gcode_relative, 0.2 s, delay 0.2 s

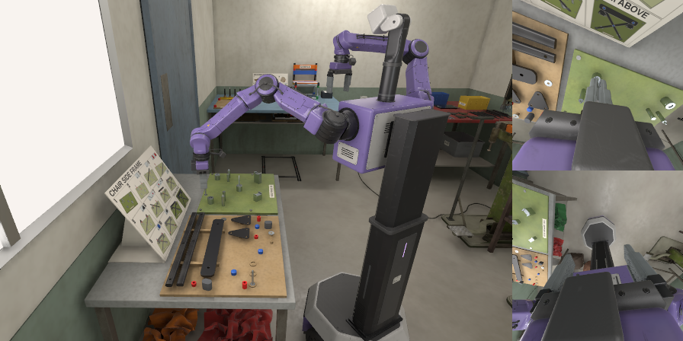R 357 -37 464, 0 0 -100, 0 -100 0, 94. L 380 641 105, 0 0 -100, 95 -32 0, 5. Base. Camera -743 992 702, 80 -43 -41, -47 -88 1

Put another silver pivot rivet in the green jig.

T2 G91 G1 X-0.9 Y-2.7 Z-1.7 A0.0 B0.0 C0.0 S0.0
